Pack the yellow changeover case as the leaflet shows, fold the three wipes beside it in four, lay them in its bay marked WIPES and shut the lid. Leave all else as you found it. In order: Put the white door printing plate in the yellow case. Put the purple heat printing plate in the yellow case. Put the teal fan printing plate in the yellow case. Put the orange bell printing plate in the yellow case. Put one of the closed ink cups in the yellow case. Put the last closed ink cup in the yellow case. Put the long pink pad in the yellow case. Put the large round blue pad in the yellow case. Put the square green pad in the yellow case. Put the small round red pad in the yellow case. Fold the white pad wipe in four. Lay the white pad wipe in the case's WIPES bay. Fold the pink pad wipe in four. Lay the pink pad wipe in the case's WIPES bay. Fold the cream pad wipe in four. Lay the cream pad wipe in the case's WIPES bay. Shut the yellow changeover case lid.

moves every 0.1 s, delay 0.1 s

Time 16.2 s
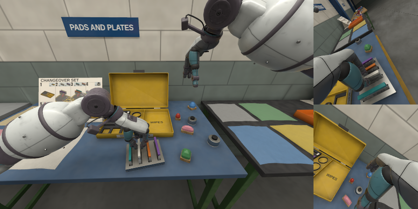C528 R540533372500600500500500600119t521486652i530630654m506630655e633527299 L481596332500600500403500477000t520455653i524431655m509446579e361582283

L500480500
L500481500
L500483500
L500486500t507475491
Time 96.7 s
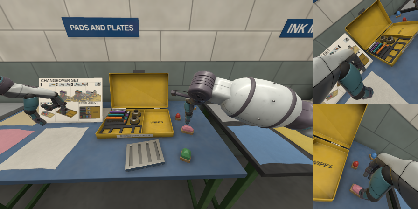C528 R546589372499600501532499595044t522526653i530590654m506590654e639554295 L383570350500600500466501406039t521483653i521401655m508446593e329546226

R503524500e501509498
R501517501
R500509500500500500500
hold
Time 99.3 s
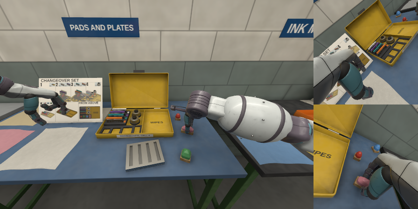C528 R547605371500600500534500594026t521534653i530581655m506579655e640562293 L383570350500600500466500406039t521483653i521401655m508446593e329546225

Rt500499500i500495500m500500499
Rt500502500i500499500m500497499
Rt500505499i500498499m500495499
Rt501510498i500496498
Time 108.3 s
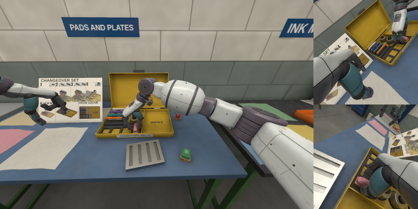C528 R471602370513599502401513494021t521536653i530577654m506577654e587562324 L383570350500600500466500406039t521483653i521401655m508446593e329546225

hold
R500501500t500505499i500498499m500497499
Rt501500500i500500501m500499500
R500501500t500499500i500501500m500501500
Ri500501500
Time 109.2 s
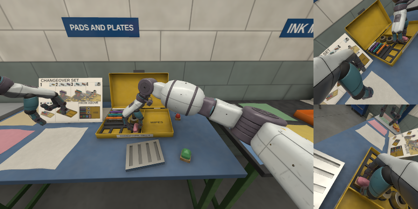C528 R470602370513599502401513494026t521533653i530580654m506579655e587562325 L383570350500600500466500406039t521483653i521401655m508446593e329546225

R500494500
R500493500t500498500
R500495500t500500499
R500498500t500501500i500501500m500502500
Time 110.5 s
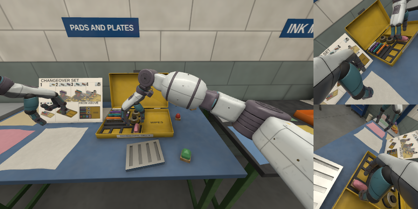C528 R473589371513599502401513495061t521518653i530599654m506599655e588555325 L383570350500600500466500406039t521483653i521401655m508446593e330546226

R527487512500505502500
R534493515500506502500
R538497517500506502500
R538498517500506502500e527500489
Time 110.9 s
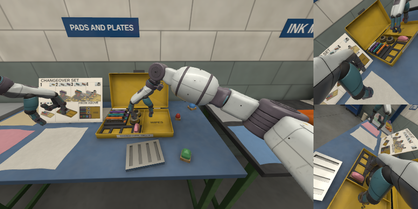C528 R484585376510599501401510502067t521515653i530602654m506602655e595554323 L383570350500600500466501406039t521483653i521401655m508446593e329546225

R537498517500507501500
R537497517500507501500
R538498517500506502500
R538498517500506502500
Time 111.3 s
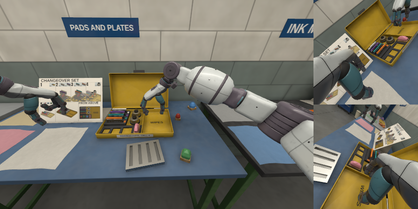C528 R499584383508600500401508511067t521515653i530602654m506602655e606554318 L383570350500600500466501406039t521483653i521401655m508446593e329546225

R538498517500507502500e521498489
R538497517500507502500e520498489
R538497517500507501500e519498489
R538498517500507501500e518498489
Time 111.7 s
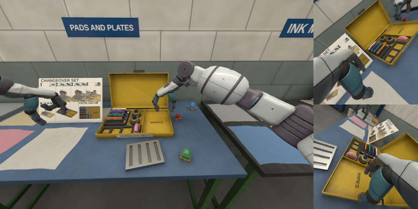C528 R515583390505600500402504521067t521515653i530602654m506602655e615555313 L383570350500600500466501406039t521483653i521401655m508446593e329546225

R538498517501507502500
R538497517501506502500
R538498517500506501500
R537498518500506501500
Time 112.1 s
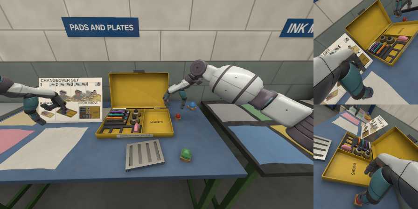C528 R531582397502600500405502530067t521515653i530602654m506602655e622555309 L383570350500600500466501406039t521483653i521401655m508446593e329546225

R534499520500506501500
R532500523500506501500e504496497
R530501527500506500500
R528501530501505500500
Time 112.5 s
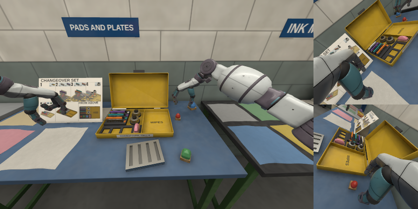C528 R547581408500600499408500539067t521514653i530602654m506602655e625554307 L383570350500600500466501406039t521483653i521401655m508446593e329546225

R526502531501505500500
R526501532501505499500
R526501532501505499500
R525501531501505499500e485490511
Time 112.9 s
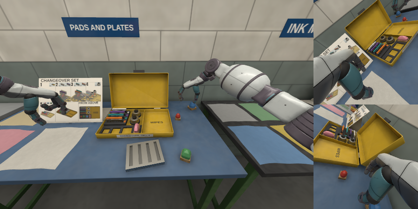C528 R557582420500600500411500545067t521514653i530602654m506602655e621553310 L383570350500600500466500406039t521483653i521401655m508446593e329546225

R525501531501505499500
R525501531501505499500
R523505530501504499500
R520508526501504499500
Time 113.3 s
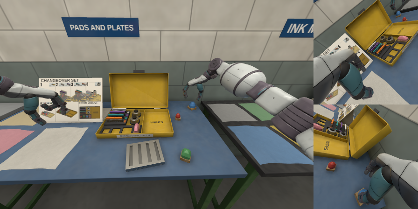C528 R569583434499600500414500552067t521514653i530602654m506602655e610549317 L383570350500600500466500406039t521483653i521401655m508446593e329546226

R514515518
R508520511
R503520505500501499500
R501515502
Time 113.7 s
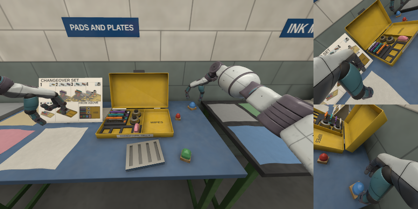C528 R573591440499600499416500554067t521514653i530602654m506602655e604550320 L383570350500600500466500406039t521483653i521401655m508446593e329546225

R500508501
hold
hold
hold
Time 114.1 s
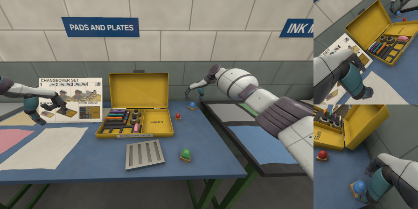C528 R574593440500600500416500554067t521514653i530602654m506602655e604551320 L383570350500600500466500406039t521483653i521401655m508446593e329546225

R500503500
R499506500
R499510499
R499512499
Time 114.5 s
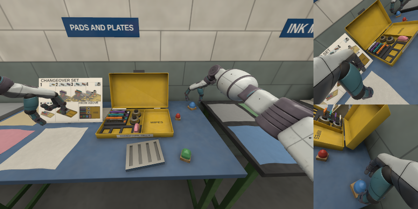C528 R573594440500600500416500554067t521514653i530602654m506602655e604552319 L383570350500600500466500406039t521483653i521401655m508446593e329546225

R499514499
R499515499
R499514500e502505497
R500513500e501504499
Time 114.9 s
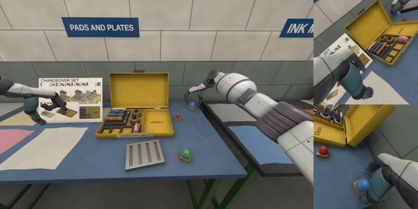C528 R573600440500600500416500554067t521514653i530602654m506602655e605555319 L383570350500600500466500406039t521483653i521401655m508446593e329546225

R500511500e500504499
R500508500
R500504500
hold
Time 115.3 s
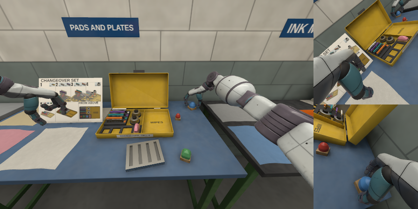C528 R573604440500600500416500554067t521514653i530602654m506602655e605557319 L383570350500600500466500406039t521483653i521401655m508446593e329546225

R500500500
hold
Rt500504500i500498500m500498500
Rt500507500i500495500m500495500
hold
Rt500505500i500495500m500495500
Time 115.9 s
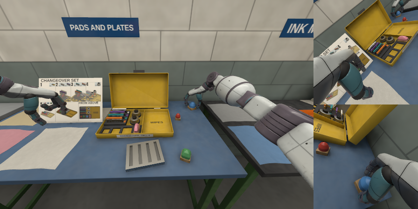C528 R573604440500600500416500554059t521519653i530599654m506599655e605557319 L383570350500600500466500406039t521483653i521401655m508446593e329546225

Rt500503500i500495500m500495500
Rt500503500i500495500m500495500
Rt500503500i500495500m500495500
Rt500503500i500496500m500495500
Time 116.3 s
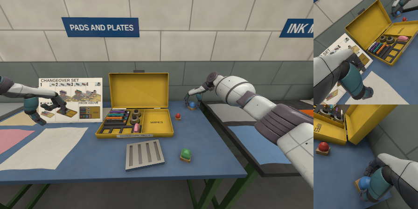C528 R573604440500600500416500554050t521523653i530593654m506593655e605557319 L383570350500600500466500406039t521483653i521401655m508446593e329546225

Rt500499500i500496500m500495500
Ri500501500m500495500
Ri500501500m500495500
Rm500495500
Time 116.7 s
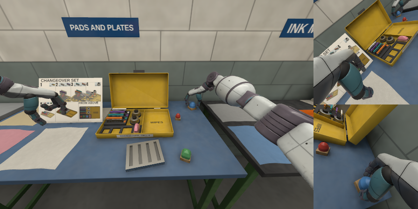C528 R573604440500600500416500554046t521522653i530591655m506587655e605557319 L383570350500600500466500406039t521483653i521401655m508446593e329546225

Rt500502500i500499500m500499500
Rt500506499i500496499m500498499
Rt501511499i500493499m500498499
Rt501513498i500493499m500496498
hold
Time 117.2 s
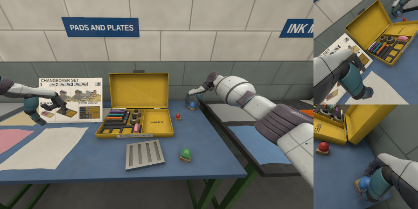C528 R573604440500600500416500554044t522523653i530591654m506586655e605557319 L383570350500600500466500406039t521483653i521401655m508446593e329546225

hold
R500498500
R500496500
R500493500
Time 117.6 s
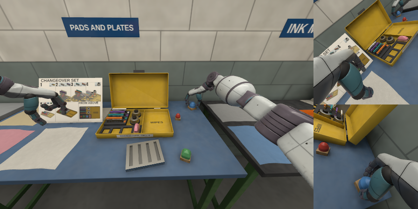C528 R573604440500600500416500554043t522524653i530591655m506586654e605557319 L383570350500600500466500406039t521483653i521401655m508446593e329546225

R500490500
R500481500
R499472500
R498466498
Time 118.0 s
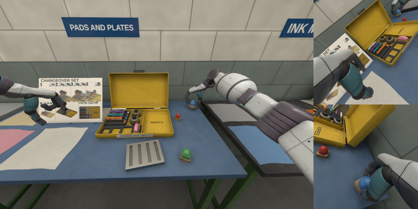C528 R573598440500600500416500554043t522524653i530591655m506586654e605555319 L383570350500600500466500406039t521483653i521401655m508446593e329546225

R495467495
R489476487500501500500e519493490
R483485480500503500500
R479493474500503500500
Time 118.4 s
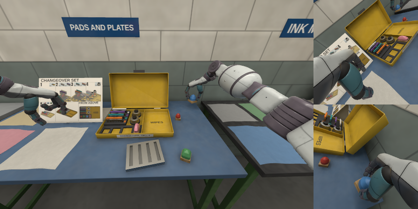C528 R570586436500600500417500555043t522525653i530591655m506586654e608550317 L383570350501600500466500406039t521483653i521401655m508446593e330546225

R475497472500503501500
R473499470500503501500
R473499470500503501500
R473499470499503501500e519501486
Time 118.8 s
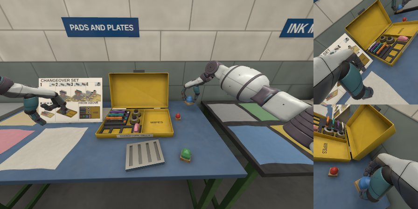C528 R558585422501600501420500560043t522525653i530591655m506586654e622553309 L383570350501600500466501406039t521483653i521401655m508446593e329546225

R474498470499503501500
R474498470499503501500
R474498470500503501500
R473498471500503501500
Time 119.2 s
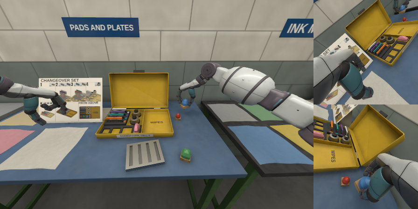C528 R547584410501600501423500564043t522525653i530591655m506586654e629554304 L383570350500600500466500406039t521483653i521401655m508446593e329546225

R472499472499503501500
R469500475499503501500e502496499
R467500479499503500500e498496502
R465499483500502500500e493498506
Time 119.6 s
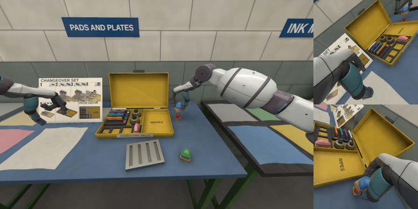C528 R534584399500600500426500568043t522525653i530591655m506586654e630553303 L383570350500600500466500406039t521483653i521401655m508446593e329546226

R463500485500502500500e490499508
R463501486499502501500
R463501486499502501500
R463501486500502500500
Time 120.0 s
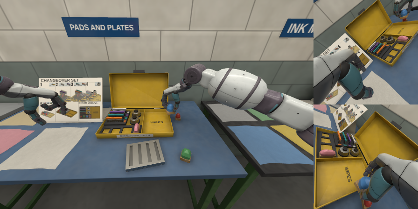C528 R520584393500600500428500570043t522525653i530591655m506586654e626552306 L383570350500600500466500406039t521483653i521401655m508446593e329546225

R462501486500502500500
R462500486500502500500e484497511
R462501486500503500500e482496512
R463500486e481497512
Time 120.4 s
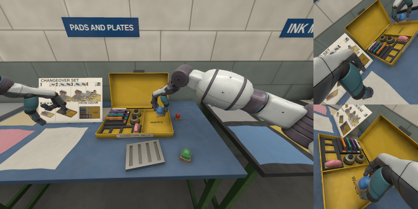C528 R502585387500600500431500573043t522525653i530591655m506586654e617552312 L383570350500600500466500406039t521483653i521401655m508446593e329546226

R463501486500502500500e480499512
R463500486501502500500e477497513
R462501486501503500500
R462500486
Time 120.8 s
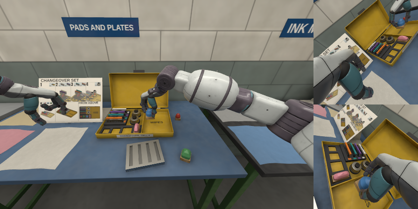C528 R489585382500600500433500575043t522525653i530591655m506586654e610551316 L383570350500600500466500406039t521483653i521401655m508446593e329546225

R462501486500502500500
R463501486500503500500
R463501486e473498511
R463501486500502501500e471494511
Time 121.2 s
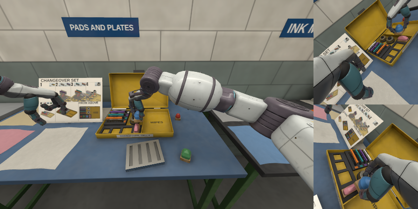C528 R473586376500600500436500577043t522525653i530591655m506586654e599552322 L383570350500600500466500406039t521483653i521401655m508446593e329546225

R464502486500502500500e471497510
R470508488500502500500e474502508
R477514491
R487522495
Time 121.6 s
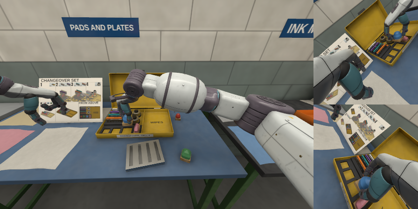C528 R459588371500600500439500579043t522525653i530591655m506586654e587551326 L383570350500600500466500406039t521483653i521401655m508446593e330546226

R494526498
R499523500
R500516500
R501508499500501500500
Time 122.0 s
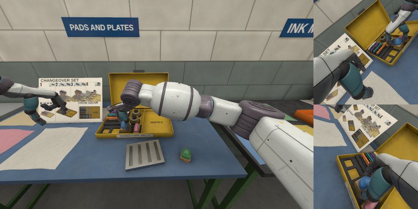C528 R456598370500600500439500579043t522525653i530591655m506586654e584557326 L383570350500600500466500406039t521483653i521401655m508446593e329546225

hold
R500499500
hold
hold
hold
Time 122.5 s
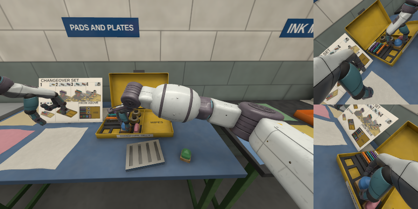C528 R456599370500600500439500579043t522525653i530591655m506586654e584558326 L383570350500600500466500406039t521483653i521401655m508446593e329546225

R501500500
R501501501501501501500
hold
R501501501500501502500
R501501501500502502500
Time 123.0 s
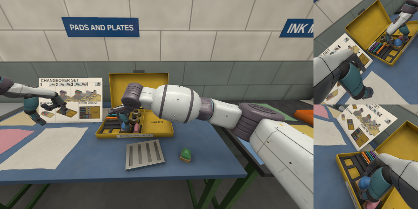C528 R456599370498600500440499580043t522525653i530591655m506586654e585559325 L383570350500600500466500406039t521483653i521401655m508446593e329546225

R501502501
hold
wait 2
R500500500
R500501500
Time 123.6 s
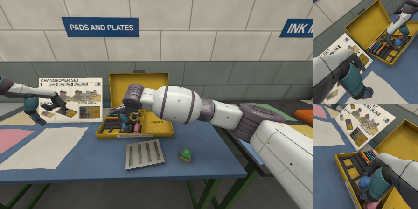C528 R457600370498600501441498581043t522525653i530591655m506586654e586560325 L383570350500600500466500406039t521483653i521401655m508446593e329546225

R500502500
R500502500e501498500
R500502500e501498500
R500502500e500500500
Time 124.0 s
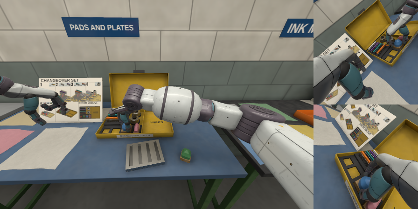C528 R457601370497600501441498581043t522525653i530591655m506586654e586560325 L383570350500600500466500406039t521483653i521401655m508446593e329546225

R500504499e500501500
R500503500
R500502500
R500501500
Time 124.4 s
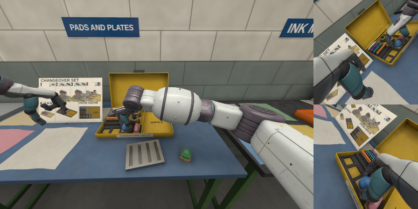C528 R457602370498600501441498581043t522525653i530591655m506586654e586560325 L383570350500600500466500406039t521483653i521401655m508446593e329546225

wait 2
Rt501509499i499494499m500497499
R500501500t500504500i500498500m500502500
Rt500498500i500503500m500508500
Rt500495500i500504500m500509500
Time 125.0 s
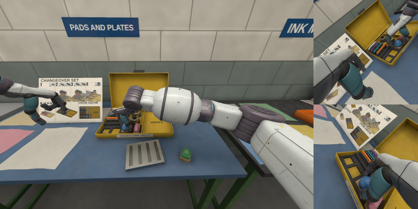C528 R457602370498600500441498581045t521525653i530592655m506588654e586560325 L383570350500600500466500406039t521483653i521401655m508446593e329546226

Ri500505500m500508500
Rt500496500i500503500m500503500
Ri500501500m500501500
Rt500499500
Rt500501500
Rt500501500
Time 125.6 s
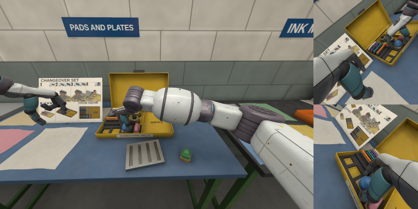C528 R457602370498600501441498581055t521520653i530596655m506596654e586560325 L383570350500600500466500406039t521483653i521401655m508446593e329546225

R500500501
hold
R499498501
R499494500
R500493500
